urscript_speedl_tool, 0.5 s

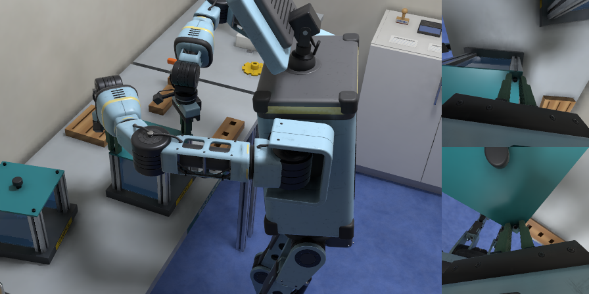R -72 1136 1511, 0 100 0, -42 0 91, 17. L -280 1138 1425, 0 100 -1, -86 0 51, 17. Base. Camera 1325, 2 62 78, 100 -3 0

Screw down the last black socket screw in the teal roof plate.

speedl(in_tool([0.000, -0.001, 0.000, 0.00, -0.01, -2.07]), a=5) # right
rq_move(215) # right
speedl(in_tool([0.001, 0.000, -0.001, 0.00, 0.00, -2.07]), a=5) # left
rq_move(216) # left
set_base([0.000, 0.000, 0.000])
